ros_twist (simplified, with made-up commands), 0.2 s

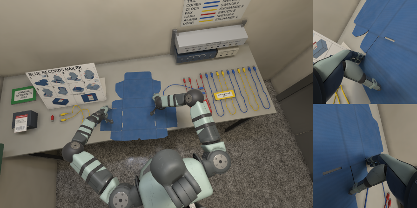R 558 -124 866, -5 -24 -97, 98 15 -9, 81, tips 13 -10 103, 16 92 103, 3 90 105, -11 90 102. L 589 242 867, -10 3 -99, -92 37 10, 81, tips 13 10 103, 18 -90 104, 3 -91 105, -11 -90 102. Base. Camera 117 47 2084, 33 -12 -94, -34 -94 0

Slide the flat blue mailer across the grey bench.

right_twist: {linear: {x: -0.010, y: 0.037, z: -0.002}, angular: {x: -0.01, y: 0.00, z: 0.17}}
right_gripper: {position: 0.081}
right_thumb: {thumb_x: 0.000, thumb_y: 0.000, thumb_z: 0.000}
right_index: {index_x: 0.000, index_y: 0.000, index_z: 0.000}
right_middle: {middle_x: 0.000, middle_y: 0.000, middle_z: 0.000}
right_ring: {ring_x: 0.000, ring_y: 0.000, ring_z: 0.000}
left_twist: {linear: {x: -0.082, y: 0.041, z: 0.002}, angular: {x: -0.01, y: -0.03, z: 0.19}}
left_gripper: {position: 0.081}
left_thumb: {thumb_x: 0.000, thumb_y: 0.000, thumb_z: 0.000}
left_index: {index_x: 0.000, index_y: 0.000, index_z: 0.000}
left_middle: {middle_x: 0.000, middle_y: 0.007, middle_z: 0.003}
left_ring: {ring_x: 0.000, ring_y: 0.000, ring_z: 0.000}
cmd_vel: {linear: {x: 0.000, y: 0.000}, angular: {z: 0.00}}
